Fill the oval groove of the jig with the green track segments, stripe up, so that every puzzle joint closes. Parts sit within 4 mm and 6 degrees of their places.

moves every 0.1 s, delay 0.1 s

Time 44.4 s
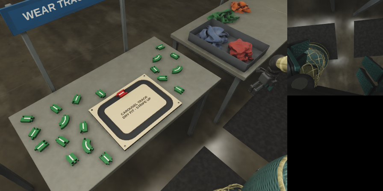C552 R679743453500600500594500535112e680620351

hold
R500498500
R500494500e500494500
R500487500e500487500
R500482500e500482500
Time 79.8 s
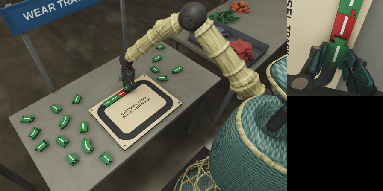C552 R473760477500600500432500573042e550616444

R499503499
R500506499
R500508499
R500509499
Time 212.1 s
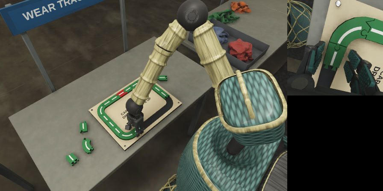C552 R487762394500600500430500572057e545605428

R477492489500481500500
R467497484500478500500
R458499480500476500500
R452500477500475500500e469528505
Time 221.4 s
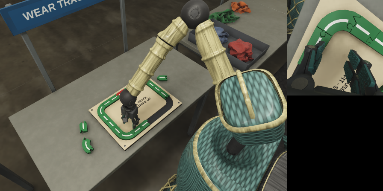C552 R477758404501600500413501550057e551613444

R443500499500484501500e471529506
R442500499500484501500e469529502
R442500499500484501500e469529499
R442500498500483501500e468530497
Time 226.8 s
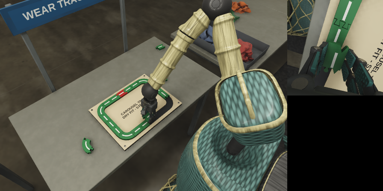C552 R507758415499600500429500570042e573605448

R506504501
R501503500
hold
R500500500
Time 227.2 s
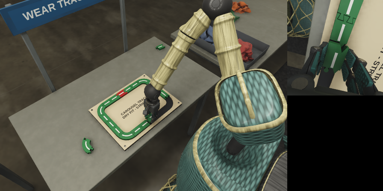C552 R510760415500600500432500573042e573605447

hold
hold
R500501499500501500500
R500502499
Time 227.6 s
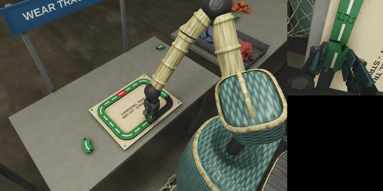C552 R510760416500600500432500573042e573605447

R500503499
R500504499
R500506499
R500507500
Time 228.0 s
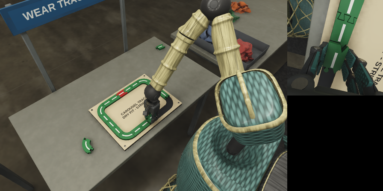C552 R510762415500600500433500574042e571605446

R500508500
R500508500
R500507500
R500504500
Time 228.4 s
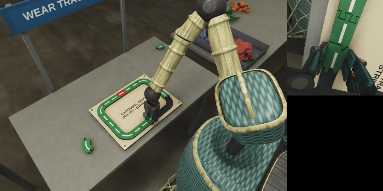C552 R510765415500600499433500574042e567606446

hold
R500500499
hold
hold
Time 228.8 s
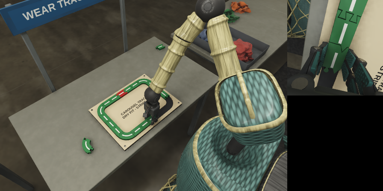C552 R510766415500600500433500574042e566606445

R500500500500501500514
hold
hold
hold
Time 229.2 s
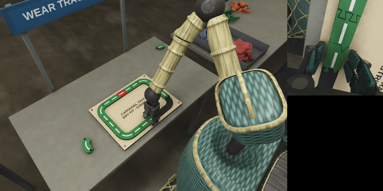C552 R510766415500600500433500574057e566606445

R500499500
R500494500
R500489501
R502485505501502500500
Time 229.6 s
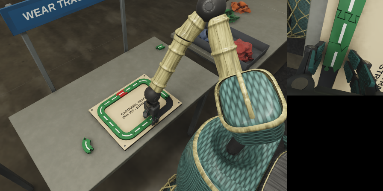C552 R510765415500600500433500574057e567606445

R503483511500505500500e525495506
R505487521500508500500e529500512
R509494531500509500500
R511499540500510500500
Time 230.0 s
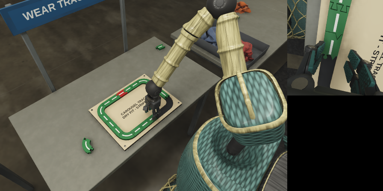C552 R512759423500600500440500580057e577604448

R513499547500511500500
R514499553501511500500e536510519
R516500557501510500500
R516501558500511499500
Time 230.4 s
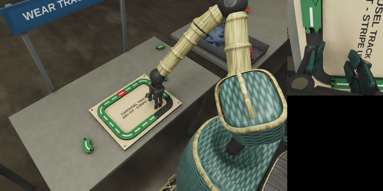C552 R518758444499600500454500589057e592607456

R516500558501511499500
R515499558501511500500e529513513
R515499558501511500500e529515513
R516500558501511499500e523514511
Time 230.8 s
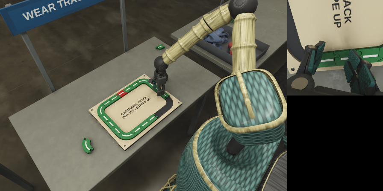C552 R525758470499600499469501595057e607613464

R515500557501510499500e519513510
R513500554501510500500e516512509
R513501549501511500500e511511508
R510503540501511500500e506509506
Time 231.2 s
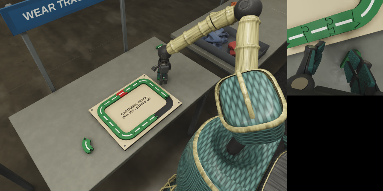C552 R531759495500600499485501599057e617620469

R508505531501509500500e501508505
R505506521501507499500e498505504
R502505512501505499500e496503503
R501505505
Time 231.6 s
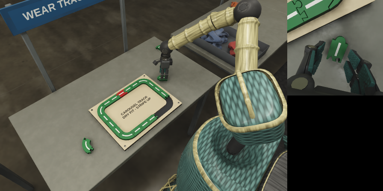C552 R535761507500600499498501600057e619625472

R500503501
R499501500
hold
hold
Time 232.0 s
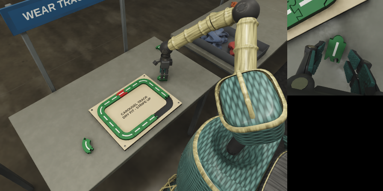C552 R535762508500600500499500600057e618625472

R500500499
hold
hold
hold
R499499499
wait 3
R500503499
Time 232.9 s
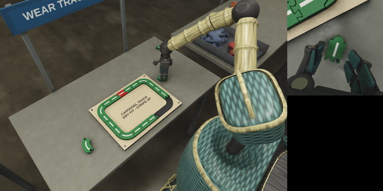C552 R534762508500600500499500600057e618625472

R500507498
R499511498
R499512499
R500511500
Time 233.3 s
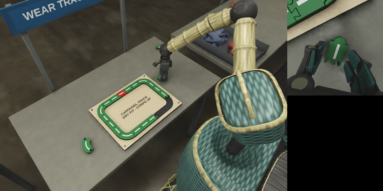C552 R534766507500600500499500600057e616626473

R500508500
R500504499
hold
hold
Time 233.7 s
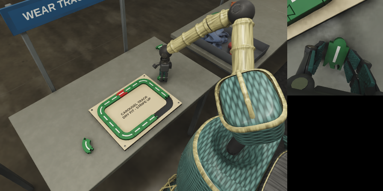C552 R534769507500600500499500600057e614628474

hold
R500499500500501500477
hold
hold
hold
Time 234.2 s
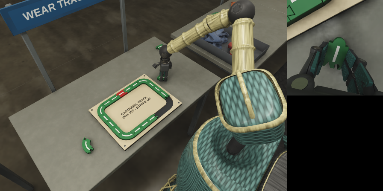C552 R534769507500600500499500600042e614628474

R500499499
R500493499
R499485498501502501500e508494495
R499478494501508501500
R498474489500515500500
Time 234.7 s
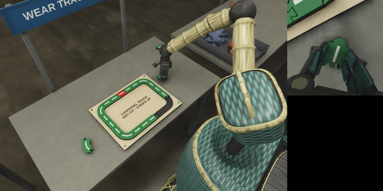C552 R534766507500600500501500600042e616626473

R496479480499524499500
R495486472499530499500
R494493464500534500500e472470475
R493498457500535500500e466470472
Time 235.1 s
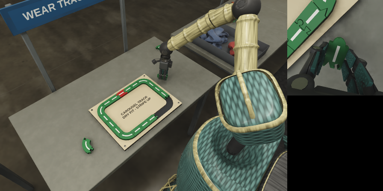C552 R533757497500600500540500592042e608611462

R492499452500536500500e459470468
R490499449499536500500e456471464
R491499448499536500500e455474461
R492500448499536500500e456477459
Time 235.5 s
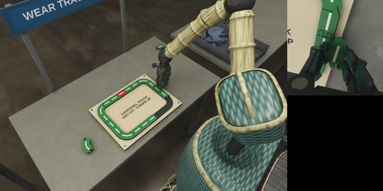C552 R530757479499600501578500562042e594601450

R491500449499536500500e457480457
R491499449499536500500e460483456
R491499448499536500500e463486456
R491500449499536500500e466488456
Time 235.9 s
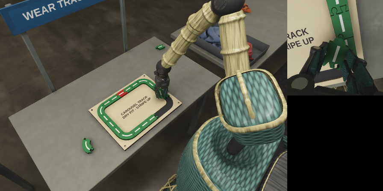C552 R526757453500600501600500505042e569590424

R491500452499536500500e470491458
R492500456499536500500e475493461
R493502464499534501500e479496468
R495504473499531501500e482499476
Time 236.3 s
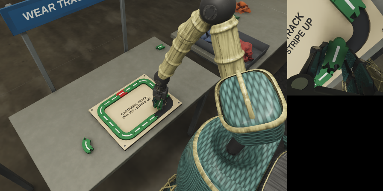C552 R523757435500600501590500457042e559588409

R496505482499523500500e487501486
R497505489500515500500e491502493
R499504494500508500500e495502498
R500502498e497501501
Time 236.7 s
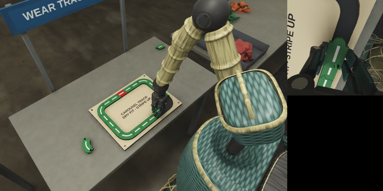C552 R521759426500600501569500428042e552588401

Re499501502
hold
hold
R500500499
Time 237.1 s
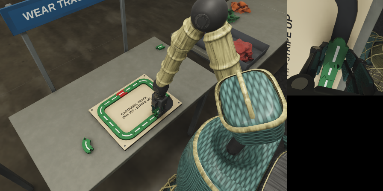C552 R521760426500600500567500426042e552588401

hold
R500501499
R500502498
R500503498
R500503499
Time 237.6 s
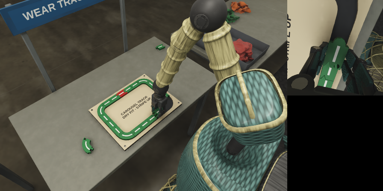C552 R521761425500600500568500426042e551589401

R500505500
R500507500
R500508500
R500508500
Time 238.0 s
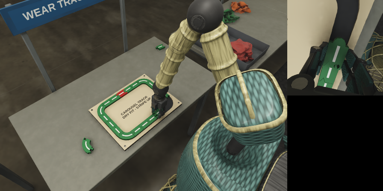C552 R521764425500600500568500426042e548591404

R500506499
R500504499
R500502500
hold
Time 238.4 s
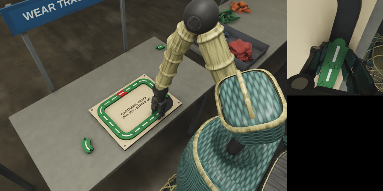C552 R521766425500600500568500426043e546592405

hold
hold
R500500499500499500500
R500500499500499500523
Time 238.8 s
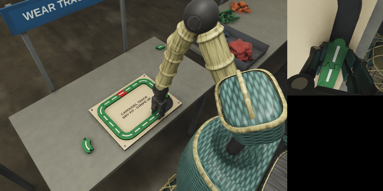C552 R521766425500600500568500426042e547592405

R500500500500500500500
hold
hold
hold
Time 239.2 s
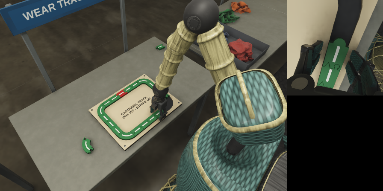C552 R521766425500600500568500427066e547592405

hold
R500497499
R499492499500499500500
R497487498500497500500
R492483496500495500500
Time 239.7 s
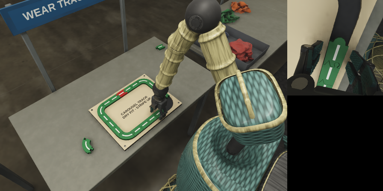C552 R521764425500600500569500427066e548591404

R484485492500492500500
R475491488500488500500
R465497484500485500500
R456499480499484500500
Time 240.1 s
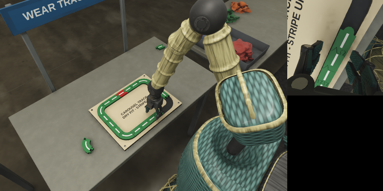C552 R510759419500600500581500441066e548589396

R449500476500484500500
R445500474500484500500
R443500472500483500500e478512489
R442500472499483501500e478513492
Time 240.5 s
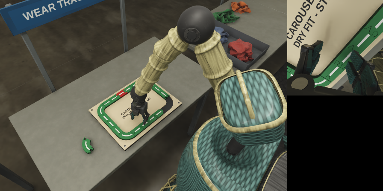C552 R489758410501600501592500460066e540592390

R442500473499484501500e479515499
R442500473500484501500e481517510
R442500472500484501500e481519518
R442500473499484501500e479522520
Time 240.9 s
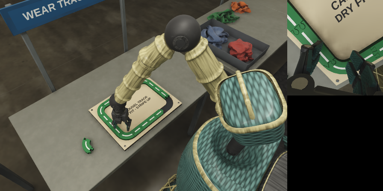C552 R464758397500600501599500484066e530599389

R442500473499484501500e476524512
R443500472499484501500e475527514
R445500473500483501500e475529513
R448501476500483501500e476529508
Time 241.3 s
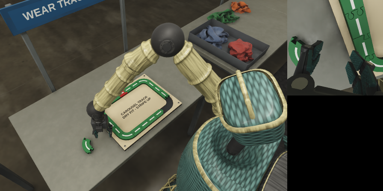C552 R439758384501600500600499509066e520609395

R456503479500484501500e478530513
R464505483500485501500e482528514
R475506489499488501500
R484507492499492501500
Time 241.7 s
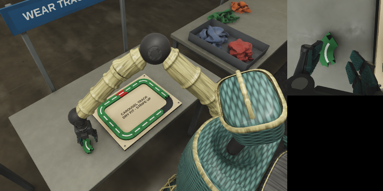C552 R421760376500600500595499532066e510622400

R492506495500495501500
R497505498e497507506
R499503500e499505508
hold
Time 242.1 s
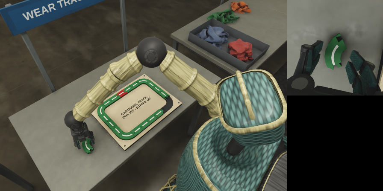C552 R418762374500600500592500538066e507628401

hold
hold
R500503500
R500507501
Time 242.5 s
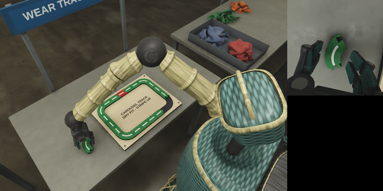C552 R418762374500600500592500538066e506628402

R500511501500501500500e496508504
R500513500e496510508
R500511500e496510509
R500507500e498508508
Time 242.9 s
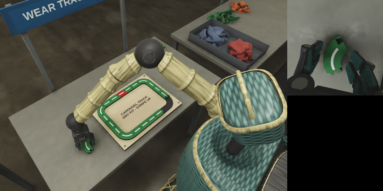C552 R418767374500600500593500537066e505631403

R501504500
hold
hold
hold
R500500500500500500477
